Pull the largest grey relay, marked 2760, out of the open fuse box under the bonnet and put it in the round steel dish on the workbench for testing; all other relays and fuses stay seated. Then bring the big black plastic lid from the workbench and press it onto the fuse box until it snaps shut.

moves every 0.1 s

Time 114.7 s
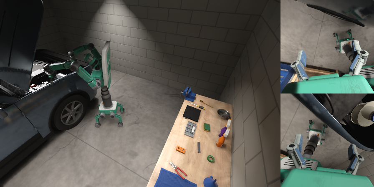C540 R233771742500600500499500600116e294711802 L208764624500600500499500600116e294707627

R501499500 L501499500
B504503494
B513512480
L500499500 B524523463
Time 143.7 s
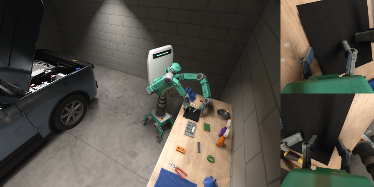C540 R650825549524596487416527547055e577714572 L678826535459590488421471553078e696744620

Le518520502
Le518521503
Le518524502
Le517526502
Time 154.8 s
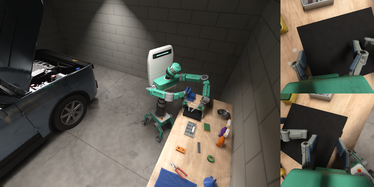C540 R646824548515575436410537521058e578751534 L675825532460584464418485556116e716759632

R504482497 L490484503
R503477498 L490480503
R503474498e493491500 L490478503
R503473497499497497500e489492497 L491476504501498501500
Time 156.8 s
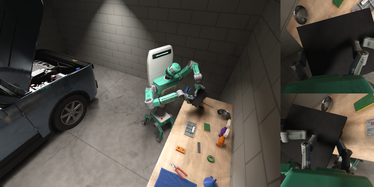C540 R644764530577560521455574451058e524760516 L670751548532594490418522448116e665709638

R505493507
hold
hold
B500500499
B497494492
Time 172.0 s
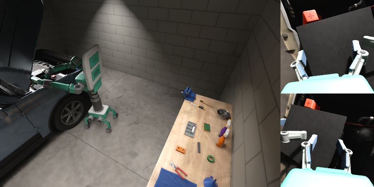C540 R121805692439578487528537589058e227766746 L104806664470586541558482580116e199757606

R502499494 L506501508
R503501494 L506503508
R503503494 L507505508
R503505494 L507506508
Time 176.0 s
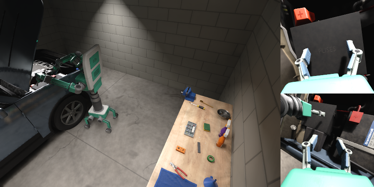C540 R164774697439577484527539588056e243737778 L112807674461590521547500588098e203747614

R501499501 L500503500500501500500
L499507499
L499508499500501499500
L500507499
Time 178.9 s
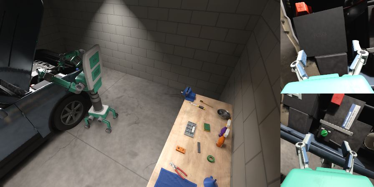C540 R186770718460591488528524593086e253735795 L130789673466593517545499589116e212730607

R523494523503498492505 L542468497498497495500
R523494522503498491500e508502513 L544470494498497495500
R524495522503497491506e507504512 L546472492498497495500
R523495522503498492500e508503512 L547476490498496493500
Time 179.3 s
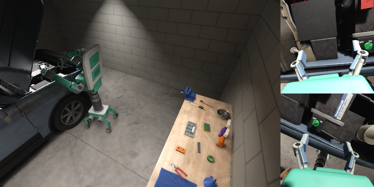C540 R196768728472596491527517595097e258735801 L149777671472595514541499591116e223719602

R523494522503498492505e509502512 L548480487497495491500
R523494522503498492500e508501511 L549483485497494491500
R523495522503498492506e509502511 L549485483497494491500e518489485
R523494522503498492500e509502510 L549486482496494490500e518491485
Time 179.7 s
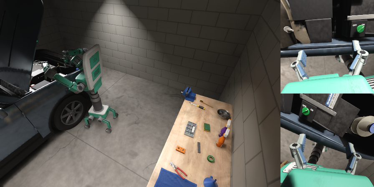C540 R206766738484599494526510596108e263735807 L170769664482598508533499594116e233712594

R523494521504498492505 L549487482496494490500e519491486
R523494521504497492500e515494508 L549487482497494490500e520491486
R523494521503498492500e520488506 L548488483497494491500e519493486
R519495517502499493500e516491505 L540490485497495492500e514496488
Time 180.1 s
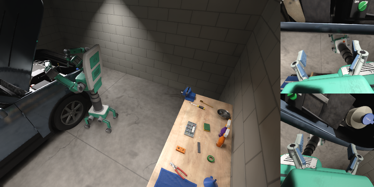C540 R215764748496600498523503597113e270733811 L190765657495600502525499597116e243708587

R513496512502499495500e510494502 L529492490498497494500e505500490
R506498506e505496500 L514495495e499503494
L504498498
R501499499
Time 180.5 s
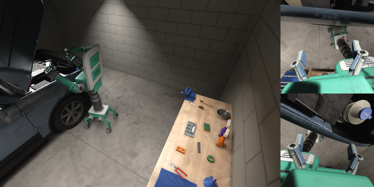C540 R219763751500600500522500598113e274731812 L198763654499600500522500598116e246708583

hold
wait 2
L501499499
R501499498 L500499498
hold
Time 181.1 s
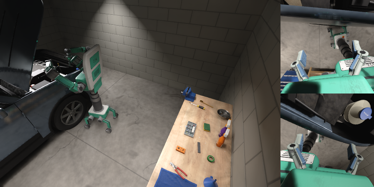C540 R219763751500600500522500598113e273731812 L198763654500600500522500598116e245708583

L501499499
hold
hold
hold
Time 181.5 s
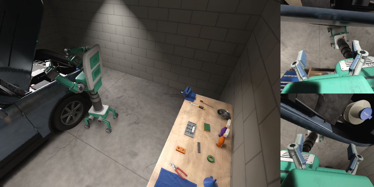C540 R219763751500600500522500598114e273731811 L198763654500600500522500598116e245708583

hold
hold
hold
hold
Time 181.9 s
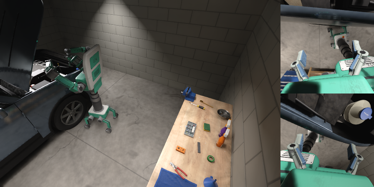C540 R219763751500600500522500598114e273731811 L198763654500600500522500598116e245708583

done
